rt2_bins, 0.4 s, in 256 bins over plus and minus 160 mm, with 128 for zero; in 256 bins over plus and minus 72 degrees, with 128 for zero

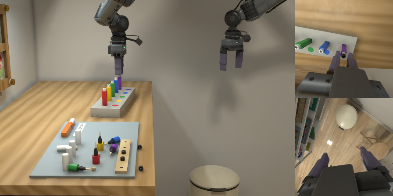R 80 -250 140, 0 0 -100, -17 -99 0, 94. L 452 68 116, 0 0 -100, 53 -85 0, 24. Base. Camera -761 1309 437, 63 -74 -25, -76 -65 0

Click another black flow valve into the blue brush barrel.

0 128 128 128 128 128 128 0 106 150 149 128 128 136 191 128 128 128
